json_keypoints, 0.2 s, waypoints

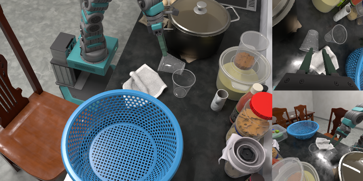R 531 -282 926, 40 -24 -88, 16 -93 32, 32. Camera 633 -1111 1778, -15 56 -81, 96 29 2
{"arm": {"points": [482.6, -254.0, 1031.6, 526.8, -257.8, 917.1, 535.4, -306.7, 934.0]}}

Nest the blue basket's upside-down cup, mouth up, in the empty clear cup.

{"arm": {"points": [463.9, -246.8, 1021.8, 506.6, -267.3, 909.5, 516.1, -304.4, 927.8]}}
